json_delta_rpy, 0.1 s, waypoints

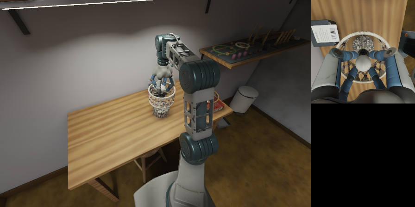R 590 -88 222, 0 0 -100, -77 64 0, 49, tips 0 -34 158, 35 0 157, 0 35 157, -35 0 157. Base. Head -18 45. Camera 17 138 699, 67 -22 -71, -31 -95 0

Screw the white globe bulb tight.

{"arm": {"position": {"x": 0.2, "y": 0.1, "z": 0.2}, "rotation": {"roll": 0.0, "pitch": 0.0, "yaw": -1.4}, "grip": 0.23, "thumb": {"thumb_x": 0.0, "thumb_y": 7.1, "thumb_z": 0.0}, "index": {"index_x": -5.9, "index_y": 0.0, "index_z": 0.0}, "middle": {"middle_x": 0.0, "middle_y": -7.2, "middle_z": 0.0}, "ring": {"ring_x": 5.9, "ring_y": 0.0, "ring_z": 0.0}}, "head": {"pan": -0.3, "tilt": -0.1}}
